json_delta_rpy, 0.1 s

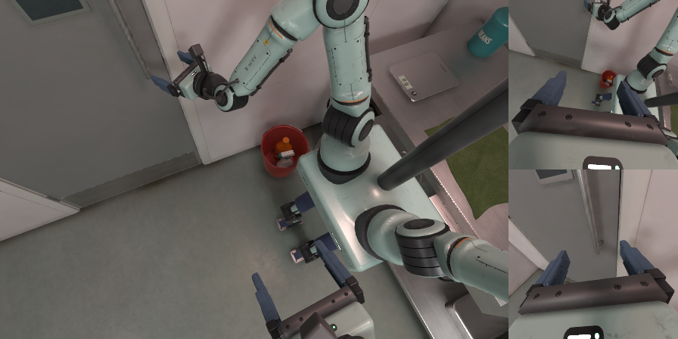R 352 -499 1064, 49 -83 -26, -86 -51 1, 94. L 298 85 1243, -1 -79 -61, -99 -5 9, 94. Camera 366 63 1664, -17 -31 -93, -92 39 4

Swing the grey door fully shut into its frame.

{"right": {"position": {"x": -0.1, "y": 0.9, "z": -0.6}}}
